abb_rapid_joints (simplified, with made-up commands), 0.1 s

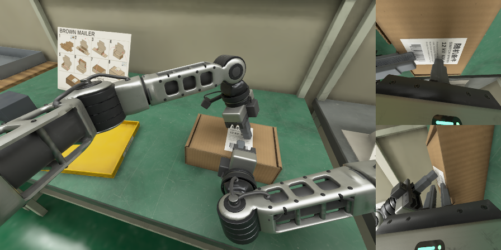R joints 73 21 -114 122 -10 -109 22, 448 -61 98, 97 -9 -23, -23 3 -97, 12. L joints 79 6 -78 66 89 -76 -53, 506 -85 98, -2 -41 -91, 94 -31 12, 0. Torso joints 367. Base. Head 12 41. Camera 121 17 448, 74 15 -66, 20 -98 0
T_ROB_R: MoveAbsJ [73.2,20.6,-113.6,122.2,-9.6,-108.8,21.5], v10, fine, tool0;
T_ROB_R: g_MoveTo 11.8;
T_ROB_L: MoveAbsJ [78.6,6.0,-77.7,65.9,89.2,-75.5,-52.9], v10, fine, tool0;
T_ROB_L: g_MoveTo 0.0;
Set_torso [367.0];
Set_base [0.0,0.0,0.0];
Set_head [11.5,41.4];

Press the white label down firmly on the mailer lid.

T_ROB_R: MoveAbsJ [72.9,20.8,-113.5,121.6,-8.5,-107.3,21.6], v80, fine, tool0;
T_ROB_R: g_MoveTo 14.2;
T_ROB_L: MoveAbsJ [77.1,11.4,-77.6,74.8,88.7,-75.7,-49.6], v400, fine, tool0;
Set_base [-0.1,0.0,0.0];
